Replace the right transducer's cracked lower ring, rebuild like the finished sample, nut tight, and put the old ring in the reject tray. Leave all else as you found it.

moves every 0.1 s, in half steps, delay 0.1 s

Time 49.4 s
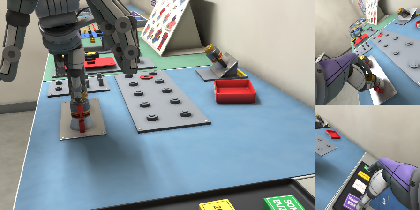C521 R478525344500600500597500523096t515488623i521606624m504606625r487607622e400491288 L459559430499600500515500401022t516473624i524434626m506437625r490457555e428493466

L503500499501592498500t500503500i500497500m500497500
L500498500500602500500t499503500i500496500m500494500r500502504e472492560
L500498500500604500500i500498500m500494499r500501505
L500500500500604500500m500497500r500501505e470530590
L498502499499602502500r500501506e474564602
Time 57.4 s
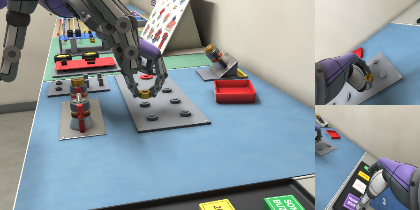C521 R478525344500600500597500523096t515488623i521606624m504606625r487607622e400491288 L492566444500600500402500478019t514471624i524436625m507436624r490457556e418507496

L503540499
L500524500
Li499509497
hold
hold
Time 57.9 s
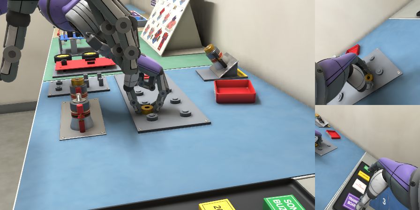C521 R478525344500600500597500523096t515488623i521606624m504606625r487607622e400491288 L492573444500600500402500478020t515471624i523436625m506437623r490457556e420511496

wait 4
Lt500492498i499504499m500503499
Lt500499500i500501500m500501500
Lt500501500i500499500m500499500
Lt500501500i500498500m500498500
Lt500501500i500498500m500498500
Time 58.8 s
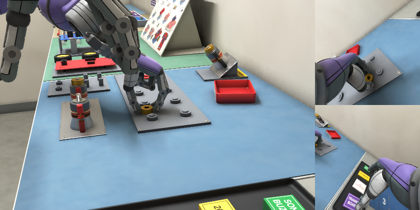C521 R478525344500600500597500523096t515488623i521606624m504606625r487607622e400491288 L492573444500600500402500478022t515473624i524435625m506436624r490457556e420511496

Lt500502500i500497500m500497500
Lt500508500i500492500m500491501r500501504
Lt500510500i500490500m500490501r500501505
Lm500492501r500501505
Li500496500r500501505
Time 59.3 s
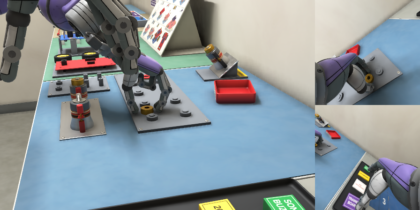C521 R478525344500600500597500523096t515488623i521606624m504606625r487607622e400491288 L492573444500600500402500478038t515480624i524426625m506427625r490458559e420511496

Lm500498500r500501505
Lr500501504
Lm500499500
hold
L500488500
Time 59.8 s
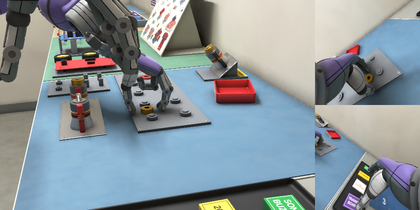C521 R478525344500600500597500523096t515488623i521606624m504606625r487607622e400491288 L492573444500600500402500478046t515484624i524422625m506423625r490460566e420511496

L500468500
L489448495
L466438488e481462505
L442438477e476456505
L418446467
